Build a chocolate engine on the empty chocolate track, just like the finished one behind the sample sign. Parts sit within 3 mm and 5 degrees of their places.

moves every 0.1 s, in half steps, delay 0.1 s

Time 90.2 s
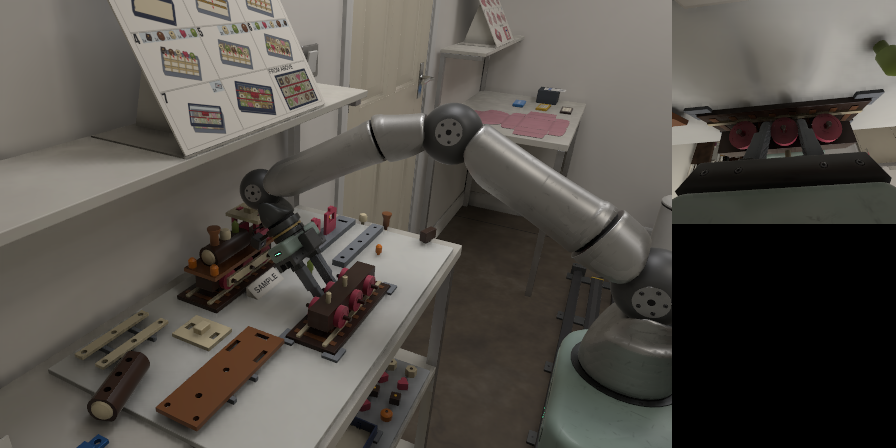C525 R502636466557577470547500588039e550556465

R500502500500500500510
hold
hold
hold
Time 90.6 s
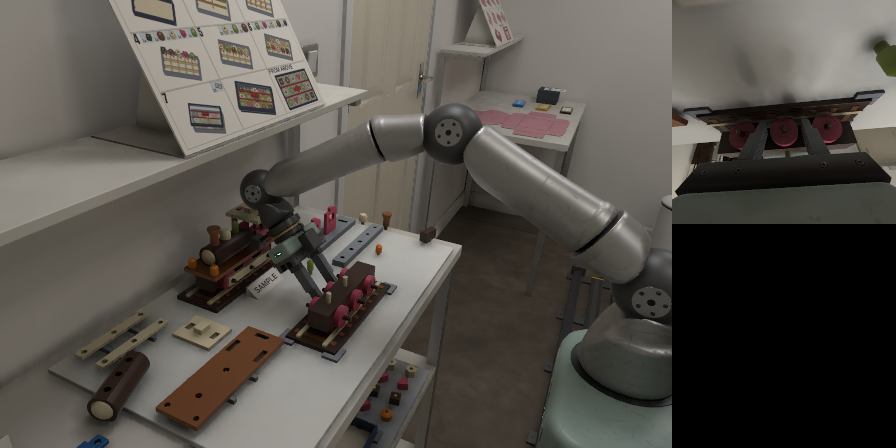C525 R502637466557576470548500588049e550556465

hold
hold
R498494501
R495486503
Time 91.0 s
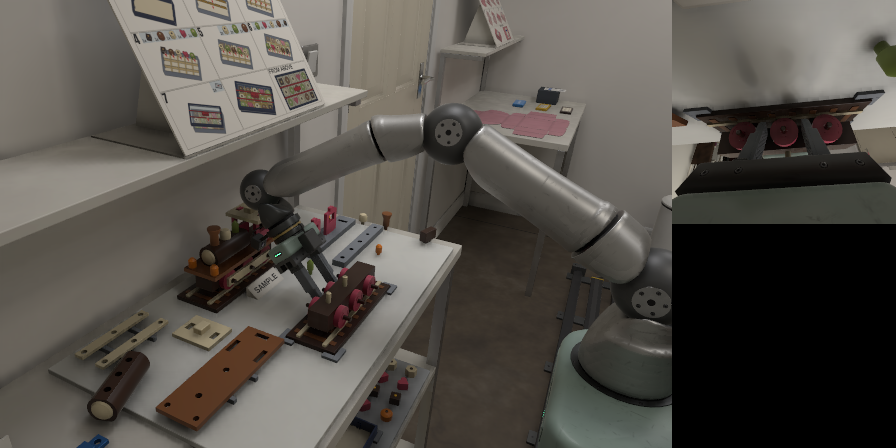C525 R502637466557577470547500588049e550556465

R491474504
R486468505500502500500
R480470491499510498500
R473476475497520495500
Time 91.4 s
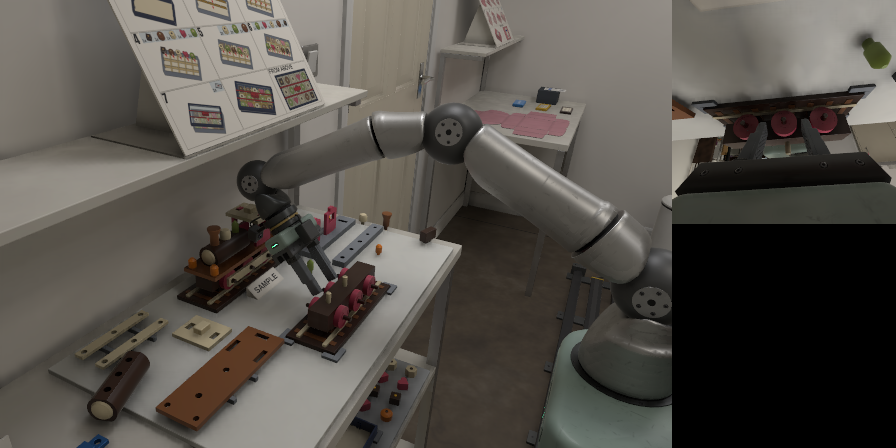C525 R500632467556577469548500588049e549556464

R463486458497530497500
R455496448496536499484
R445504445498536500500
R437506445500536502500
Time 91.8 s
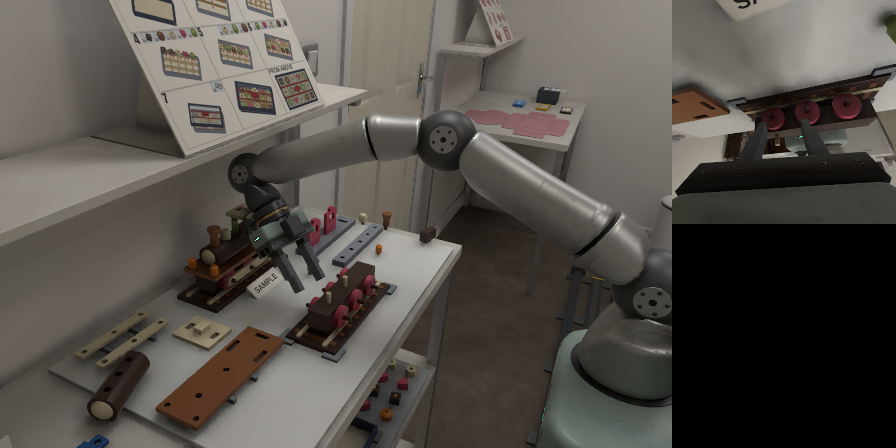C525 R492628459550575457565500576034e547559463

R433510446499538504500
R430510450501538504500
R429510454505536505500
R428510458506536508500
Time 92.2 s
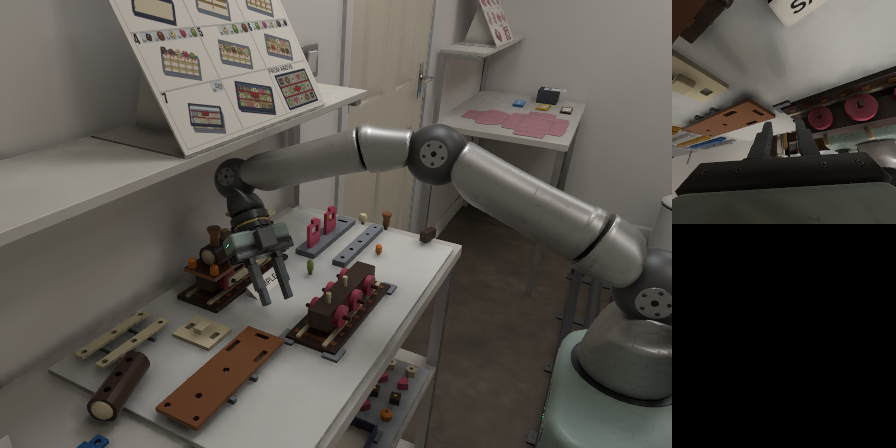C525 R478630447535575445584501555033e543565460

R429510464506536508500
R429512470507536506500
R430512475509536506500
R433510479511536507500
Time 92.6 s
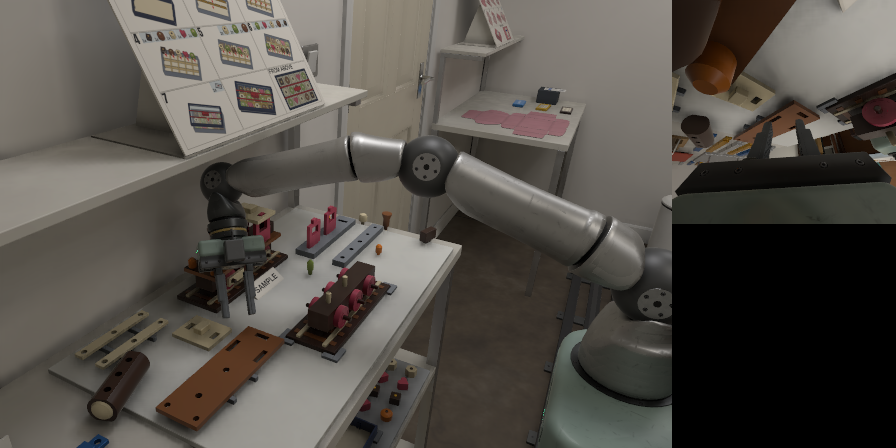C525 R464632440519579442594503534033e539568455

R435508486511536507500
R436508491513536507500
R441508496513536505500
R444508501513534505500
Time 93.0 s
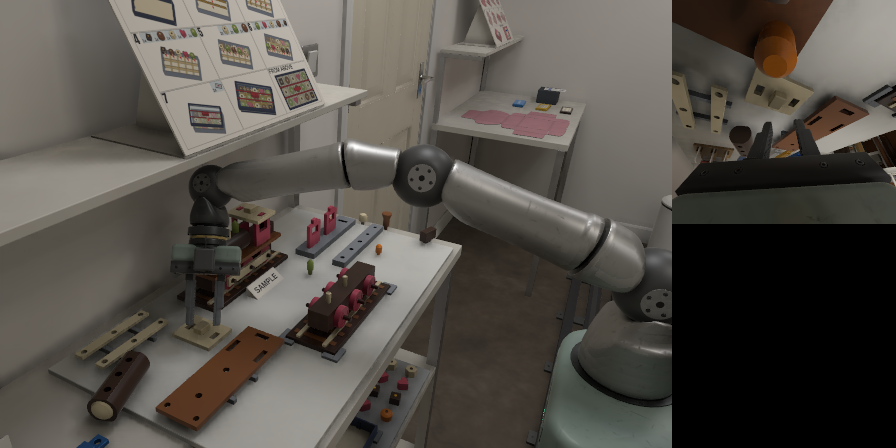C525 R448634435498584446600506505033e537570450

R449506508513534505500
R452504513516534504500
R457502516516534504500
R460504519514534501500
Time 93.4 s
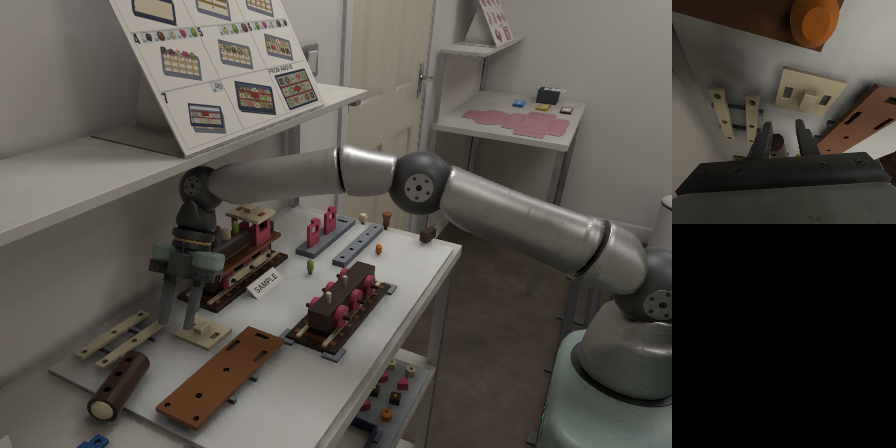C525 R436635436483589458597509479033e535572446

R468500523514532501500
R474502522512528501500
R483498518508520500500
R488500514506512499500
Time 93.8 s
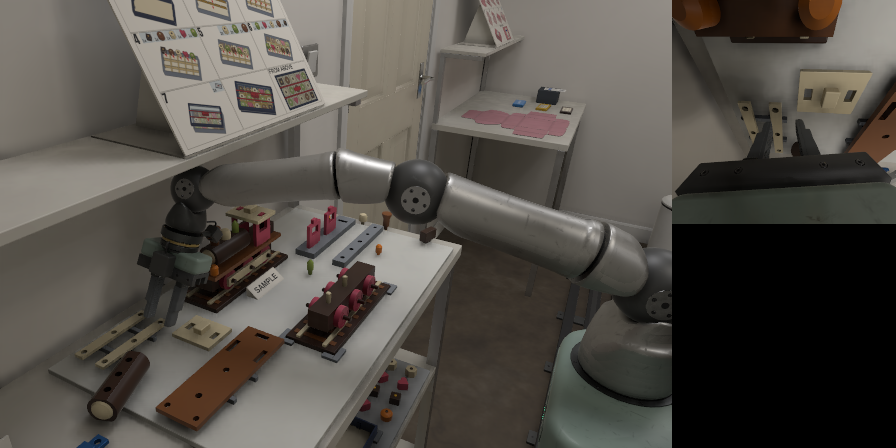C525 R430636440474592471591513460033e533574442

R494500507
hold
hold
hold
